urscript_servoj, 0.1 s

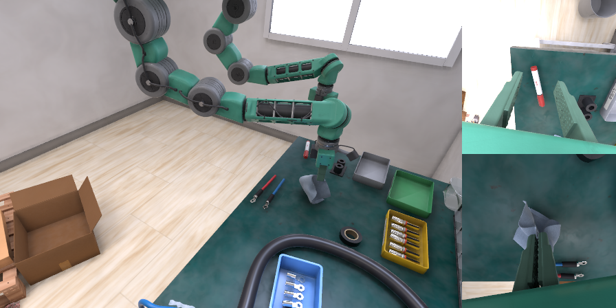R joints -23 8 52 35 143 111 -31, 531 -20 866, 6 0 -100, 30 -95 2, 3. L joints 17 -35 63 78 130 135 15, 373 350 893, 0 0 -100, 99 -13 0, 50. Torso joints 341. Base. Camera 677 -754 1439, -47 67 -57, 81 59 3
servoj([-0.3961, 0.1339, 0.9151, 0.6030, 2.4879, 1.9420, -0.5458]) # right
rq_move(248) # right
servoj([0.2965, -0.6076, 1.1005, 1.3610, 2.2606, 2.3546, 0.2632]) # left
rq_move(132) # left
set_torso([0.341])
set_base([0.000, 0.000, 0.0000])

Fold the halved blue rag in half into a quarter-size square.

servoj([-0.3760, 0.1110, 0.9177, 0.6437, 2.4753, 1.9513, -0.3968]) # right
rq_move(242) # right
servoj([0.2960, -0.6065, 1.1004, 1.3603, 2.2603, 2.3544, 0.2637]) # left
